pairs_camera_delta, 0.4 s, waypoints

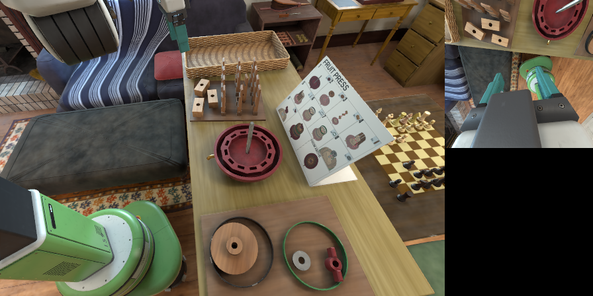R -126 -315 587, 6 55 83, 44 73 -52, 70. Base. Camera 705, -1 -57 -82

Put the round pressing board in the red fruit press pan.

position x=+127 y=+57 z=-4 rotation rx=+2.2 ry=+22.1 rz=+15.6 | base forward=+0 left=+0 turn_left=+0.0
